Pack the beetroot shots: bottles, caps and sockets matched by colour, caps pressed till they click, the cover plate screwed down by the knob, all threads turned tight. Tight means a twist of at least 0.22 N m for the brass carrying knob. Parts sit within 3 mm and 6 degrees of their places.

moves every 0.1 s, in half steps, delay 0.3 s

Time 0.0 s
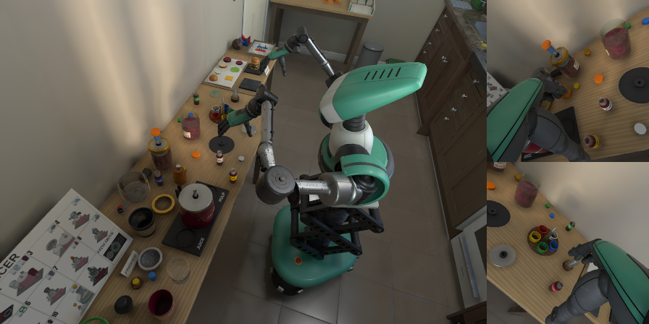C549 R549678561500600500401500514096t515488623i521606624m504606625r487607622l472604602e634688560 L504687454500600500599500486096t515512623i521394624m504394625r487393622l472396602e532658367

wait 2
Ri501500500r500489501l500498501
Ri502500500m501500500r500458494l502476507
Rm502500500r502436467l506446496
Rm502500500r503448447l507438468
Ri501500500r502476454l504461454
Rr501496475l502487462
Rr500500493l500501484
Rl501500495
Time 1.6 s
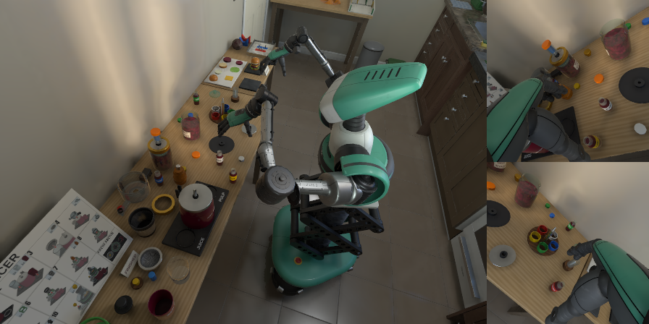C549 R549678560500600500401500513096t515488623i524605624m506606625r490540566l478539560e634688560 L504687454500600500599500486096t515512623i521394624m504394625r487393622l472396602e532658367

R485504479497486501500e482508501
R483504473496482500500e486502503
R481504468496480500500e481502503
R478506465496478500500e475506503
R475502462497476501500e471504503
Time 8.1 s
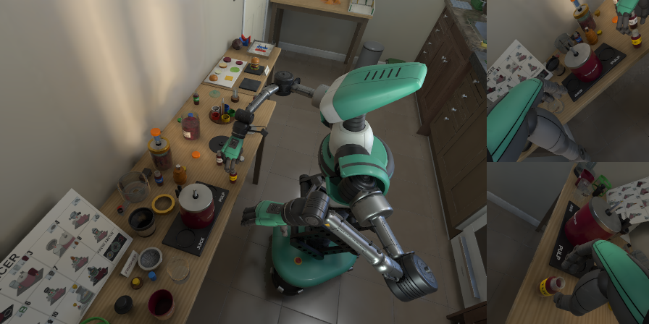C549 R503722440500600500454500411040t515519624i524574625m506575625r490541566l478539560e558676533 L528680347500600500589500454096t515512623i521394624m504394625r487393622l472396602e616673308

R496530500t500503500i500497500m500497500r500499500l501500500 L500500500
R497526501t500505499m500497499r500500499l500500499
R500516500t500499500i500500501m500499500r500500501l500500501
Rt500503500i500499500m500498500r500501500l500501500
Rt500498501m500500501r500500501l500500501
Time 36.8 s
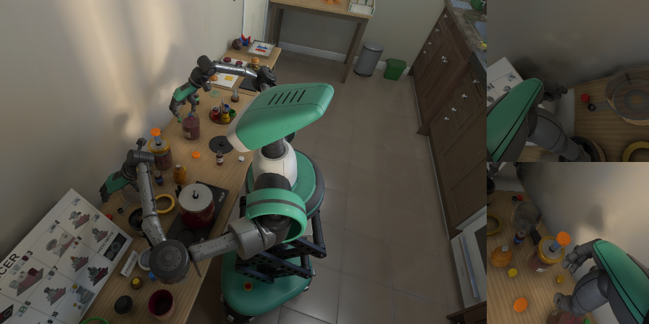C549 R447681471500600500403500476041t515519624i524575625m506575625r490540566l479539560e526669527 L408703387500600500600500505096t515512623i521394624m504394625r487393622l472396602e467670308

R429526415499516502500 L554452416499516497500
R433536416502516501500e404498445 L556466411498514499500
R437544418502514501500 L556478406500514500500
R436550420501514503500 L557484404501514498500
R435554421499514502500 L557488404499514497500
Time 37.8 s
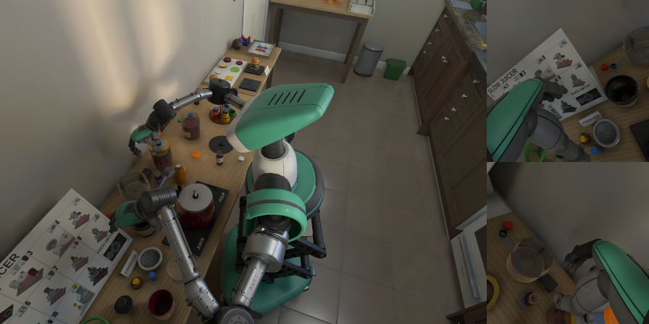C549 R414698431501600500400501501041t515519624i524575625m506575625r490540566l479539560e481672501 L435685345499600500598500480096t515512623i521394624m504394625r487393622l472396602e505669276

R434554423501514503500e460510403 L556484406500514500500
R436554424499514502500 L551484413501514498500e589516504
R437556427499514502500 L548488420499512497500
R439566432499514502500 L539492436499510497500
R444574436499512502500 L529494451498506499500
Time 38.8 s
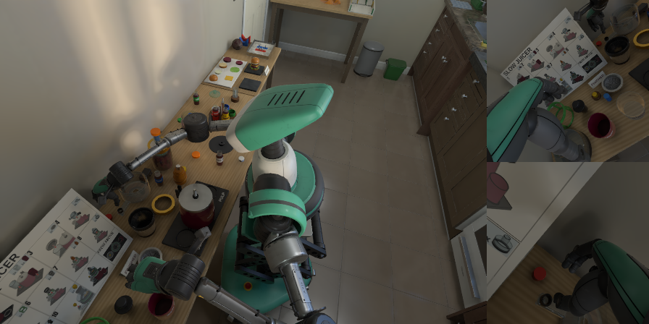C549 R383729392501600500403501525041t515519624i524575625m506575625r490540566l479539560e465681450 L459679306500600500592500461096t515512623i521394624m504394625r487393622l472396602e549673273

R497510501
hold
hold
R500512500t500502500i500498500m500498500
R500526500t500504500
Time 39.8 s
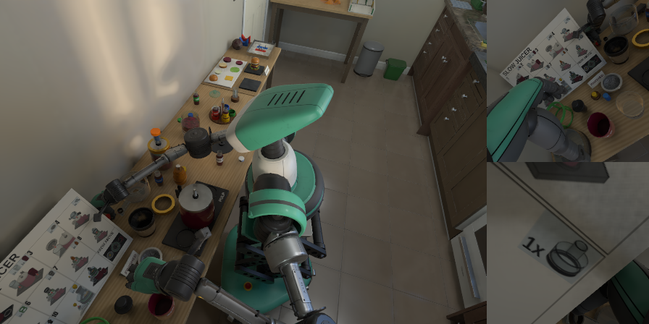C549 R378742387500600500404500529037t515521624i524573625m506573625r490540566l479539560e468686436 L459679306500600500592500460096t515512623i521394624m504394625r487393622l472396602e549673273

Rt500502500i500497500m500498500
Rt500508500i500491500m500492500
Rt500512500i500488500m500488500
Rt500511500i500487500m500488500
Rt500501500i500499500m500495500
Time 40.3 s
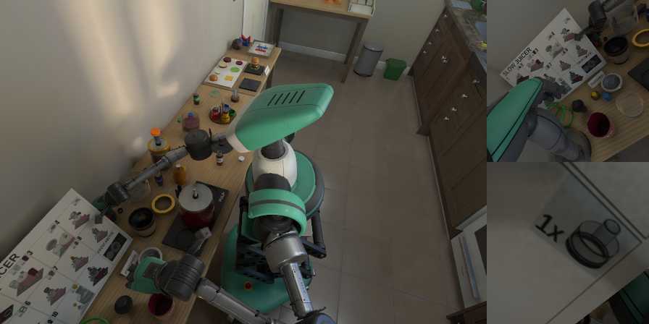C549 R378745387500600500404500529032t515523624i524569626m506571625r490540566l479539560e468687435 L459679306500600500592500460096t515512623i521394624m504394625r487393622l472396602e549673273

Rt501505498i499499498m500500498l500501499
Rt501511497i499498498m500499498r500500497l501501498
Rt501514496i499496498m500498497l501501497
R500496500t501511497i499494499m500496498r500500497
R502480501t501511497i499493498m499494498r500500497l500500498
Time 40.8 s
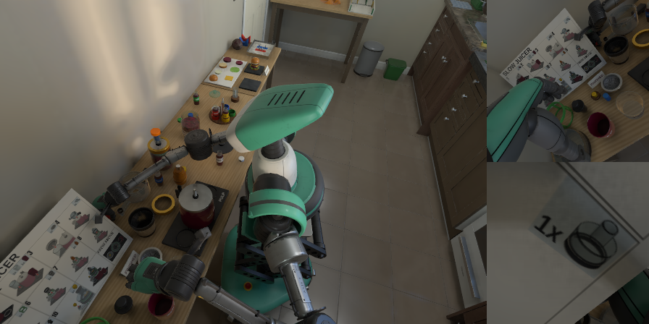C549 R378745387500600500404500529024t515526625i524564625m506565626r490540566l478539559e468687435 L459679306500600500592500460096t515512623i521394624m504394625r487393622l472396602e549673273

R502460501t501507499i499494499m500495499r500500497l500500498
R505444509l500500498e490472530
R511436520m500496499r500500497l501501498e487468549
R521428539500504500500t501510498l500501498e485470574
R532424554e487474590
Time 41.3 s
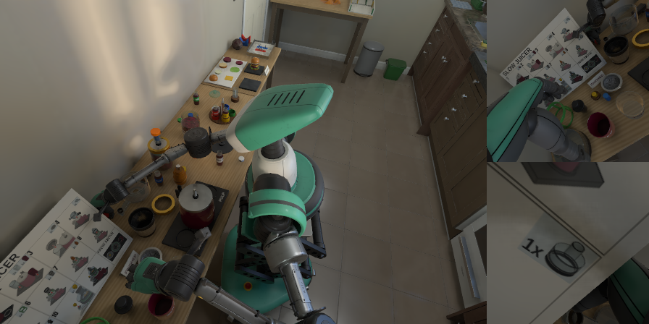C549 R379739387500600500404500529022t515527624i524564625m506565625r490540561l479540555e468686436 L459679306500600500592500460096t515512623i521394624m504394625r487393622l472396602e549673273

R537424567499506497500t501511497m500496499r500501498l500500498e493474596
R541426573499506497500t501512497l500501498e500474595
R546434577501506498500i499494498m500495498e509478594
R549438581501506498500r500501499e515478590
R550442583501508498500
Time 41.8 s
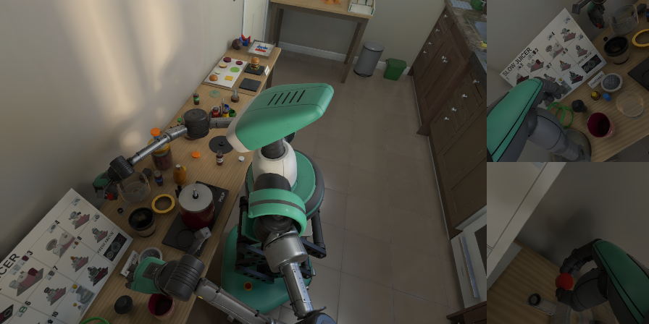C549 R386721400499600500405500532022t515527624i524564626m506565625r490541558l479541552e464678456 L459679306500600500592500460096t515512623i521394624m504394625r487393622l472396602e549672273

R549444585501508498500r499501499
R549442585501508498500
R550442583501506498500
R548442583499506497500e538478572
R547442584499508497500
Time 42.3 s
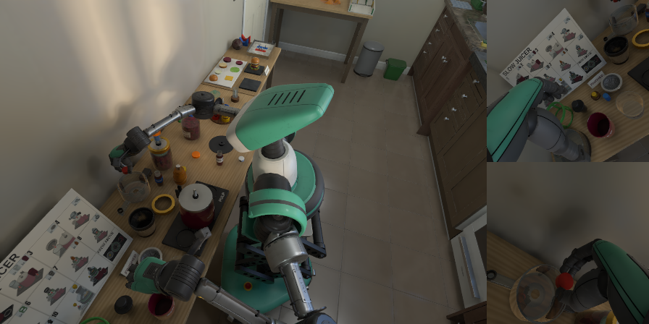C549 R399704423499600500408499538022t515528624i524564625m506565625r490542556l478542551e470673483 L459679306500600500592500460096t515512623i521394624m504394625r487393622l472396602e549672273

R549442585501508498500
R549444585501506498500
R549450585501506498500
R552460589501508498500
R554474594501508498500e567496562
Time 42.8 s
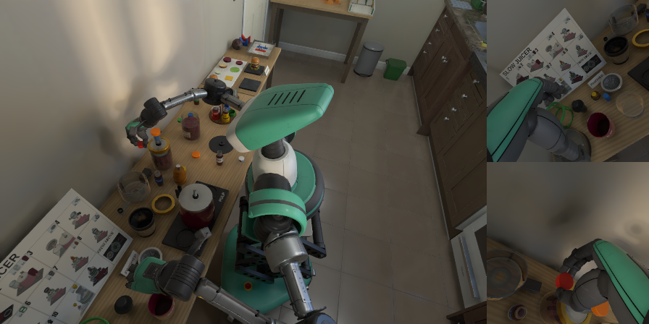C549 R411690442499600500410499543022t515528624i524564625m506565625r490542556l478542551e479669498 L459679306500600500592500460096t515512623i521394624m504394625r487393622l472396602e549672273

R556490596501508498500e576500562
R556506596501508498500e584504558
R554518594501508498500
R555526592500508500500t501510498i499495499m500496499r500501499
R555530592500508500500t501508498m500497499
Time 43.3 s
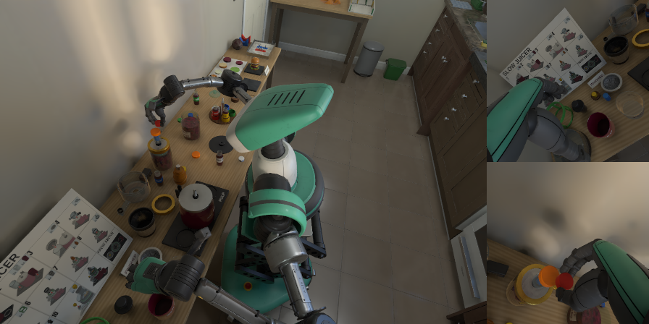C549 R425684466500600500413500549022t515528624i524564625m506565625r490542556l478542551e495668514 L459679306500600500592500460096t515512623i521394624m504394625r487393622l472396602e549672273

R555532592501508498500r500501500
R555532592501508498500
R553532591500508500500
R554534589500508500500
R556534590498508499500
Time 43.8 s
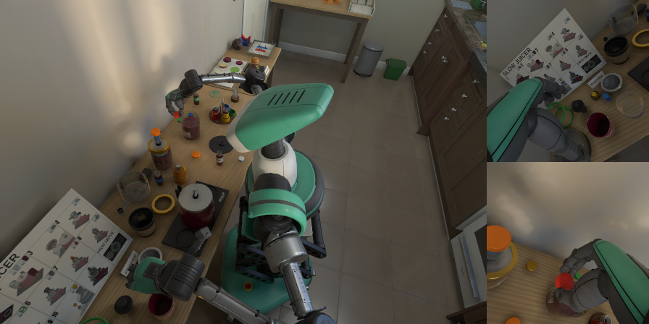C549 R439691490500600500417500555022t515527624i524564626m506565625r490543556l478542551e521671526 L459679306500600500592500460096t515512623i521394624m504394625r487393622l472396602e549672273

R555532592500508500500
R553532591500508500500e594498482
R554532589500508500500t501511498m500496499e583502478
R553534591500508500500t501512497i499494498m500495498
R553538591500508500500
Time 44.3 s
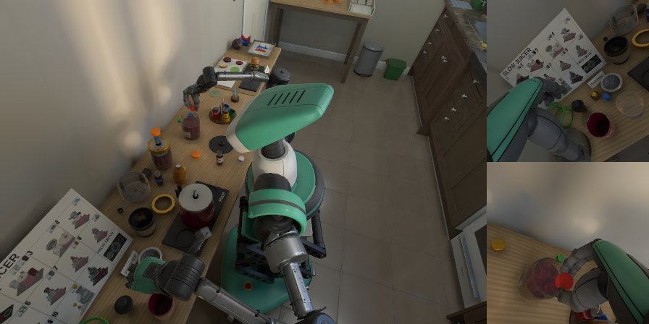C549 R455701516500600500421500561022t515527624i524564626m506565625r490543556l478542551e555669525 L459679306500600500592500460096t515512623i521394624m504394625r487393622l472396602e549672273

R552540589500508500500
R551540586502506501500
R548538578502506501500e537502478
R541534569500506500500e528506484
R530532549
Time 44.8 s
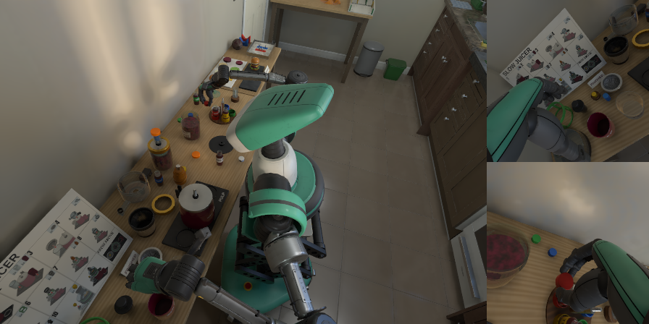C549 R467710537500600499425500566022t515528624i524564625m506565625r490543556l478542551e570668520 L459679306500600500592500460096t515512623i521394624m504394625r487393622l472396602e549672273

R519530532501502498500t501511497m500496499
R509518515503502499500t502512497m500495499
Rt501508498i499495499m500497499
hold
hold
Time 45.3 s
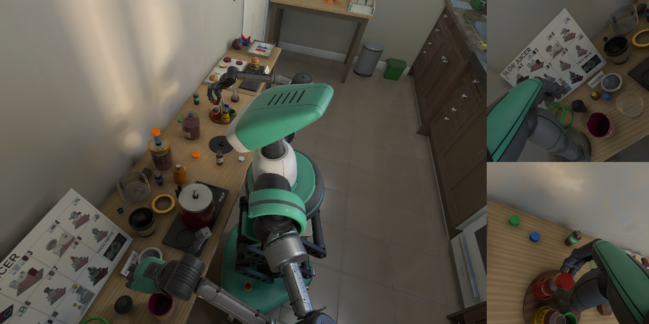C549 R476719551500600500427501568022t515528624i524564625m507565625r490543556l478542551e577669516 L459679306500600500592500460096t515512623i521394624m504394625r487393622l472396602e549673273

R498504499
R496510498
R498514499
R500514500
R500514500
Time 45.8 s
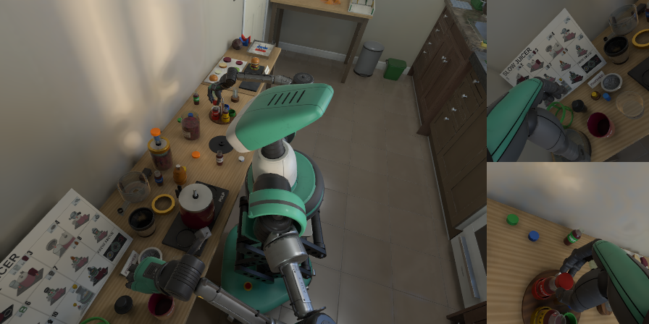C549 R475719551500600500428500569023t515527624i524564626m507566625r490543556l478542551e577669516 L459679306500600500592500460096t515512623i521394624m504394625r487393622l472396602e549673273

R500514500
R500514500
R500512500
R500508500
hold
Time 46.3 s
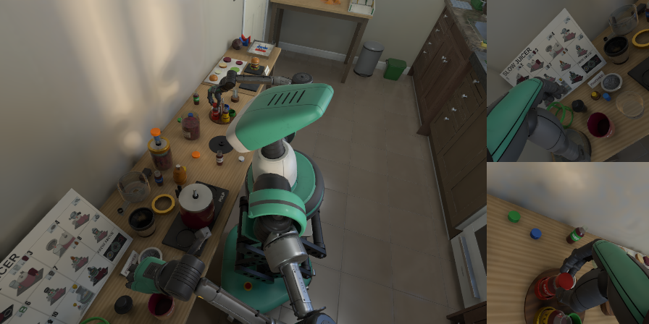C549 R475723551500600500428500569023t515527624i524564626m507566625r490543556l478542551e576668516 L459679306500600500592500460096t515512623i521394624m504394625r487393622l472396602e549673273

hold
Rt501507498i500497499m500497499
Rt500502500i500499500m500499500
Rt500499500i500501500m500501500
Rt500499500i500501500
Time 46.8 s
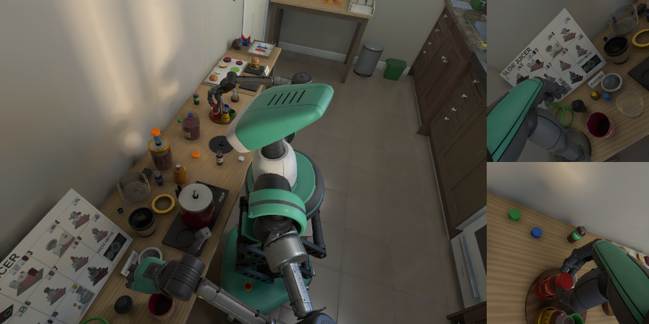C549 R475725551500600501428500569022t515527624i524564626m507566625r490543556l478542551e576668516 L459679306500600500592500460096t515512623i521394624m504394625r487393622l472396602e549673273

Rt500498500i500502500m500502500
Rt500498500i500503500m500503500
Rt500495500i500507500m500506500r500499501l500499501
Rt500495500i500507500r500498504l500500503
Rr500499503l501498505
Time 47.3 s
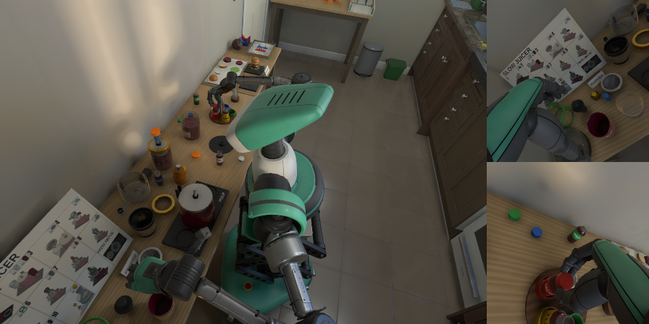C549 R475725551500600500428500569027t515525624i524567626m507568625r490543556l478542551e576668516 L459679306500600500592500460096t515512623i521394624m504394625r487393622l472396602e549673273

Rr500499507l500499503
Rl501497504
hold
R500496500r500500502l501499503
R500486500r500500502
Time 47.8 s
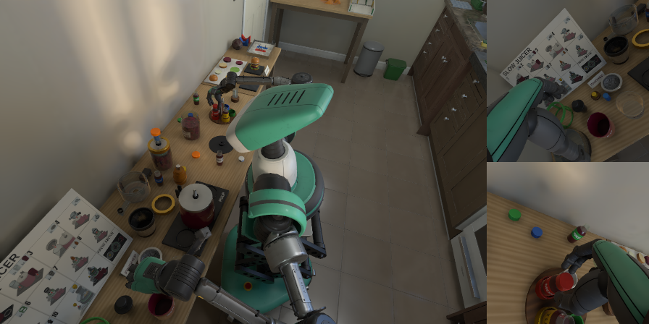C549 R475725551500600500428500569038t515520624i524573626m507573625r490541562l478540555e576668516 L459679306500600500592500460096t515512623i521394624m504394625r487393622l472396602e549673273

R500474500
R500462500l500501501
R500458500e500506500
R500462500
R500470500
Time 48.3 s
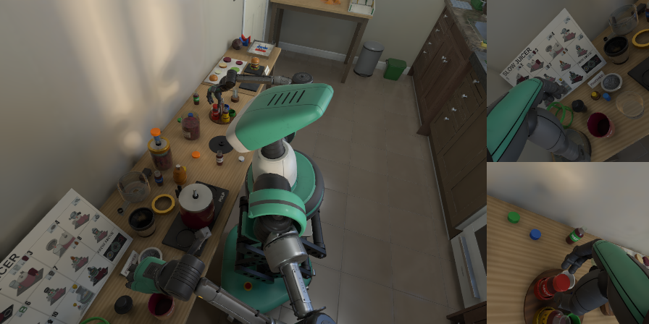C549 R475721551500600500428500569038t515520624i524573626m507573625r490540566l479539559e577668516 L459679306500600500592500460096t515512623i521394624m504394625r487393622l472396602e549673273

R500482500
hold
hold
hold
R502494501e503480499 L503494499e506486502
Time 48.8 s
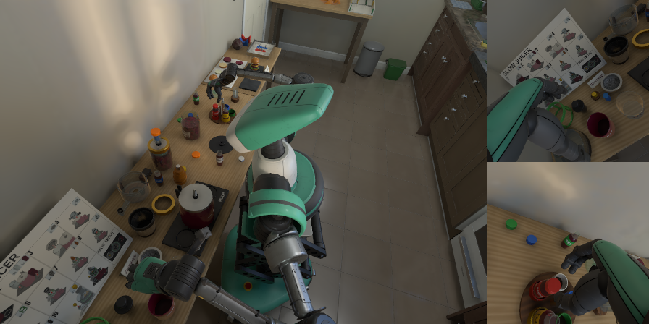C549 R475714551500600500428500569038t515520624i524573626m507573625r490540566l478539559e577669516 L459679306500600500592500460096t515512623i521394624m504394625r487393622l472396602e549673273

R502480501499500502500e503440497 L503480499e520458504
R502462501e503406497 L503462499499500502500e526430504
R503450499e501396498 L504448500e523418503
R503444499e498400499 L502442501e516418502
R500452500e496414500 L500452500e513426501
R497460501e495426502 L497460501e511434500
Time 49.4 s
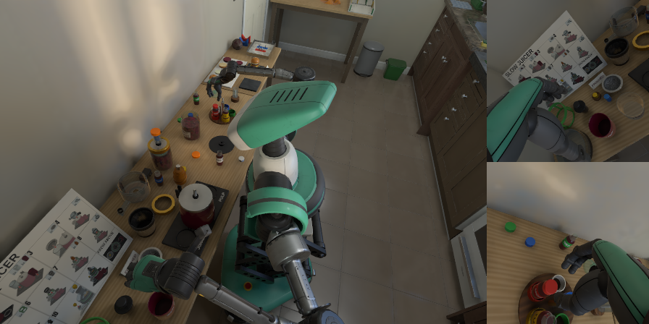C549 R475709551499600500428500569038t515520624i524573626m507573625r490540566l478539559e577658516 L459675306500600500592500460096t515512623i521394624m504394625r487393622l472396602e552665273

R498464499e493428501 L496464500e511436500
R500474500e490430503 L496472500e513436501
R500488500501500498500e489448500 L498490499501500498500e510456502
Re491476501
hold
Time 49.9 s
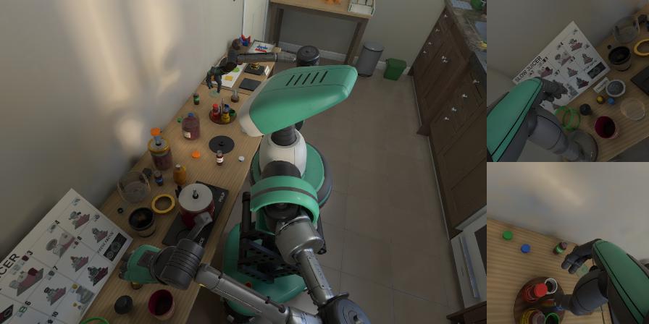C549 R475697551499600500427499569038t515520624i524573626m507573625r490540566l478539559e576636516 L459662306499600500592500460096t515512623i521394624m504394625r487393622l472396602e555646274

hold
hold
R496502483499500502500t500498500i500502500m500503500
R489504463497498501500t500497500i500503500
R482508443
